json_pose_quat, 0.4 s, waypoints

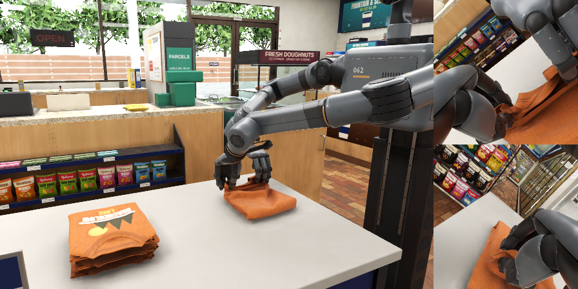R 396 -205 850, 3 34 -94, 7 94 34, 0, tips 18 46 119, 25 59 124, 6 59 124, -13 55 121. L 524 -210 848, -1 0 -100, 9 100 0, 0, tips 18 -46 120, 25 -60 124, 6 -59 124, -13 -55 121. Base. Camera 1032 564 1221, -49 -84 -24, -86 51 0
{"right": {"position": [0.396, -0.205, 0.850], "rotation": [0.008, 0.036, 0.984, 0.174], "gripper": 0.000, "thumb": [0.018, 0.046, 0.119], "index": [0.025, 0.059, 0.124], "middle": [0.006, 0.059, 0.124], "ring": [-0.013, 0.055, 0.121]}, "left": {"position": [0.524, -0.210, 0.848], "rotation": [0.004, -0.045, -0.999, 0.000], "gripper": 0.000, "thumb": [0.018, -0.046, 0.120], "index": [0.025, -0.060, 0.124], "middle": [0.006, -0.059, 0.124], "ring": [-0.013, -0.055, 0.121]}, "base": [0.000, 0.000, 0.000]}

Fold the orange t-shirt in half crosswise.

{"right": {"position": [0.395, -0.206, 0.849], "rotation": [0.007, 0.036, 0.984, 0.173], "thumb": [0.021, 0.067, 0.108], "index": [0.023, 0.041, 0.116], "middle": [0.006, 0.050, 0.120], "ring": [-0.013, 0.054, 0.121]}, "left": {"position": [0.524, -0.212, 0.846], "rotation": [0.003, -0.044, -0.999, 0.000], "thumb": [0.021, -0.067, 0.108], "index": [0.023, -0.041, 0.116], "middle": [0.006, -0.051, 0.120]}}
